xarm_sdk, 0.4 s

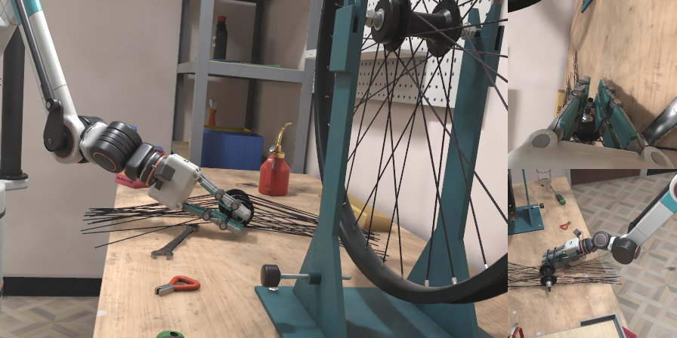R 782 119 37, 81 41 -41, -32 -27 -91, 16. Camera 1302 -673 275, -52 84 -15, 84 54 10
arm.set_servo_cartesian([782.5, 118.8, 37.2, -114.5, -4.8, -60.9])
arm.set_gripper_position(113)

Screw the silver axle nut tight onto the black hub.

arm.set_servo_cartesian([784.0, 120.0, 38.2, -125.3, -6.9, -59.8])
arm.set_gripper_position(1)
